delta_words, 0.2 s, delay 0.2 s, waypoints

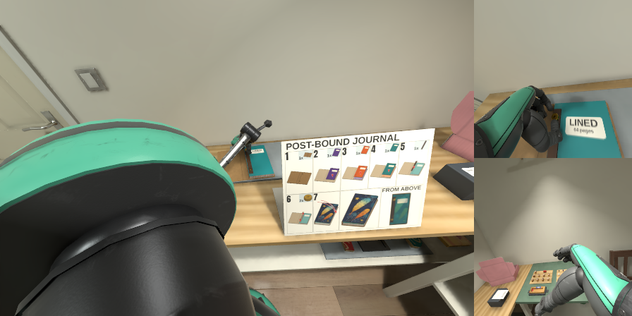R 513 -36 -268, 34 60 73, 94 -24 -24, 96, tips 15 -12 123, 21 106 124, 4 106 125, -13 107 122, -28 104 102. L 1 504 635, 10 99 14, 54 6 -84, 9, tips 18 -29 106, 18 -65 108, 7 -43 74, -10 -40 66, -22 -39 58. Base. Head 58 38. Camera 532, -5 65 76, 100 8 0

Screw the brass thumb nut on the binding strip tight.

R right 1 up 1 tipaway 0 L right 1 down 2 near 2 tipnear 1 ccw 35 tipleft 1 open 1t500500500i500501500m500500500r500500500l500500500 B499500500 E499500
